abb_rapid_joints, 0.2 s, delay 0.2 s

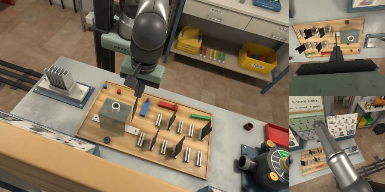R joints 53 33 -28 73 15 78 10, 237 -550 288, 0 -1 -100, -100 0 0, 1. Torso joints 576. Base. Camera 296 -895 757, -7 59 -81, 95 28 13
MoveAbsJ [52.7,32.5,-28.4,72.8,15.2,78.0,9.6], vmax, fine, tool0;
g_MoveTo 0.9;
Set_torso [575.7];
Set_base [0.0,0.0,0.0];

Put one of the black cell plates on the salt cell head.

MoveAbsJ [57.0,24.2,-30.7,82.1,13.0,76.9,1.9], vmax, fine, tool0;
g_MoveTo 0.2;
